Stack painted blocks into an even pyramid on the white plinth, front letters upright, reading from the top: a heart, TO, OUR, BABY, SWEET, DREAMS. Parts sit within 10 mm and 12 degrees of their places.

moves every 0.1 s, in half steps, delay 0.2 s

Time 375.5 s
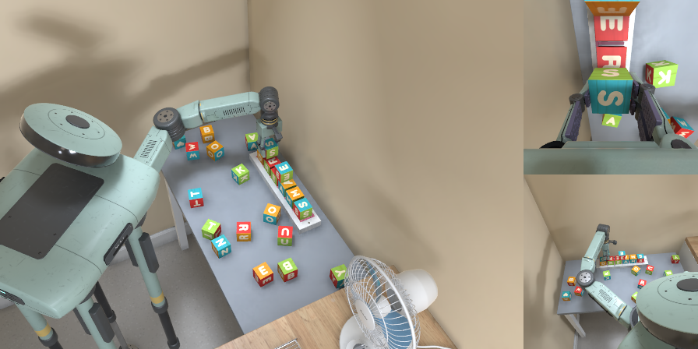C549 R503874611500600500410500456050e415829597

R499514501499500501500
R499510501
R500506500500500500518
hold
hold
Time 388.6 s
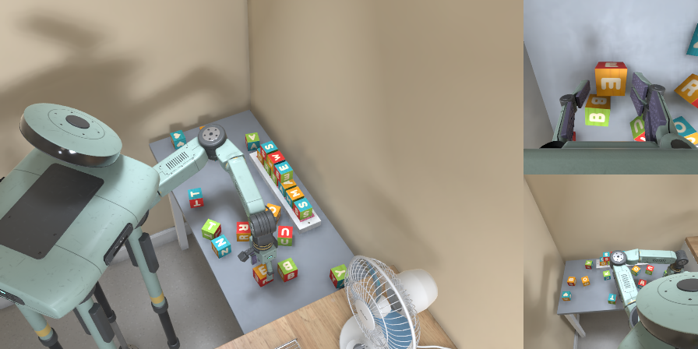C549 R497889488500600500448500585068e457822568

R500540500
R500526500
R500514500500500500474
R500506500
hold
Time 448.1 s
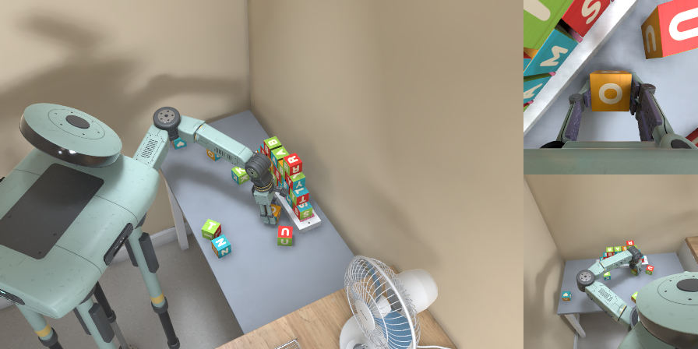C549 R505897551519598493467500406050e414828597

hold
hold
R500494500
R500482500
R497458500500502500490
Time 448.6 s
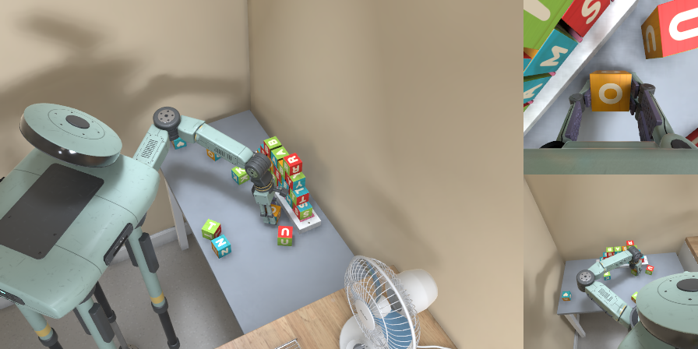C549 R505896551519598493467500406050e414827597

R492434503500504500500
R478416513500512500500
R463406523500520500500
R454400542500530500500
R455402556500538503500e446486506
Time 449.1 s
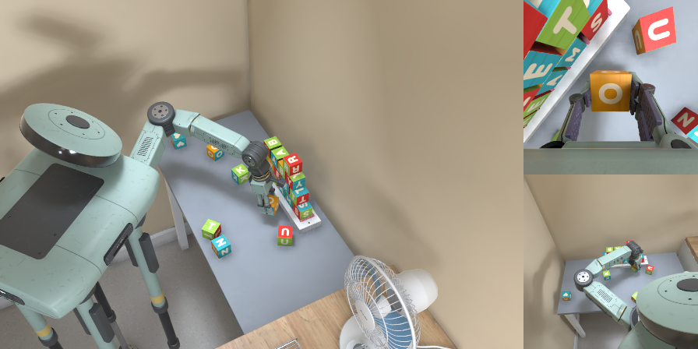C549 R501879554519598492459501409050e408820598

R469402574500544503500
R489408584499544501500
R511414593500542500500
R528422598501540501500
R545436602501538501500
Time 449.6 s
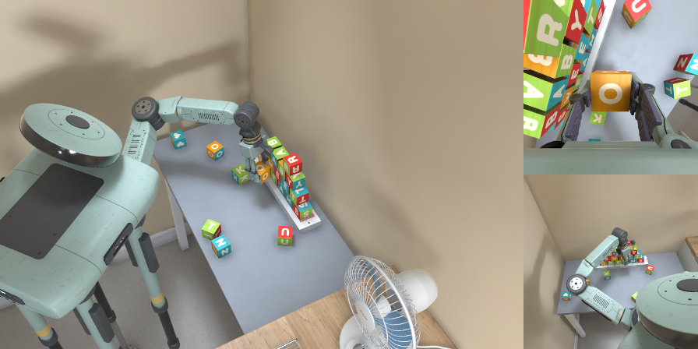C549 R496854573515598485429500430050e400816598

R556452602501536501500
R554476586503530500500
R546494565503520500500
R529510540503512500500
R515522519
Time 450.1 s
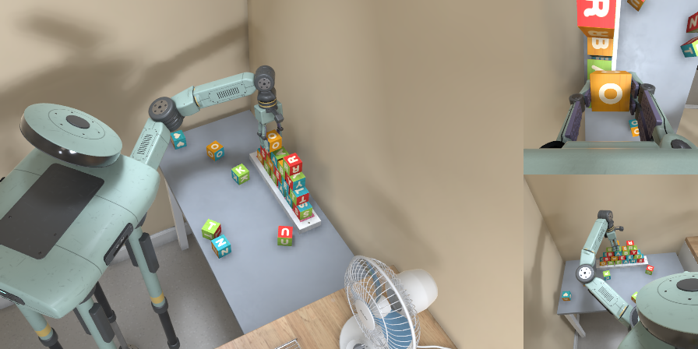C549 R508843596509598481412499453050e418813593

R505522507
R500512503
R500504500
hold
hold
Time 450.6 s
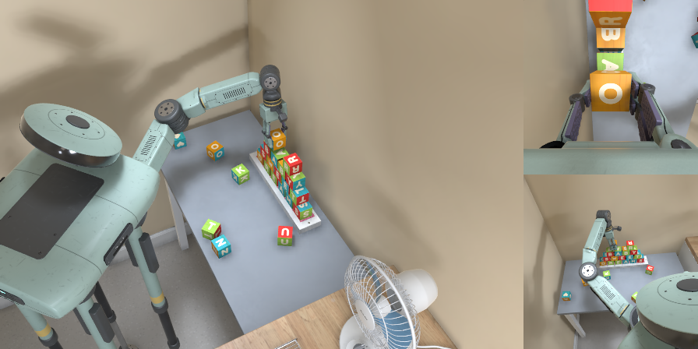C549 R510847598509598482411500455050e420815593

R501508501499500499500
R501514501
R501518501
R500516500
R500512500
R500508500500500500518
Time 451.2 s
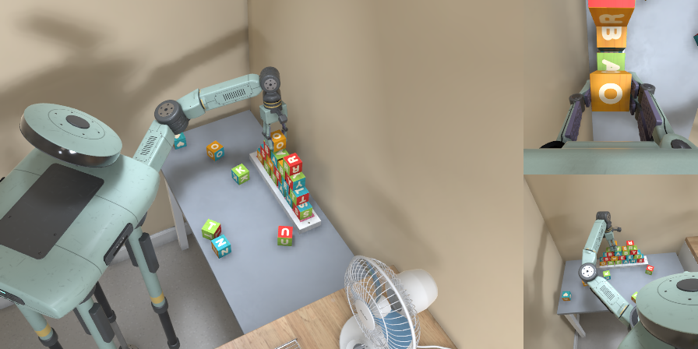C549 R510850598510598481411500455050e419817594

hold
hold
hold
hold
hold
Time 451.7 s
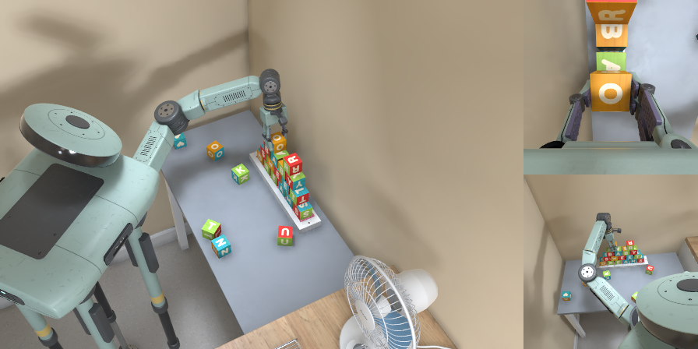C549 R510851598510598481411500455051e419818594

hold
hold
hold
R500492500
R500480500
R499454499
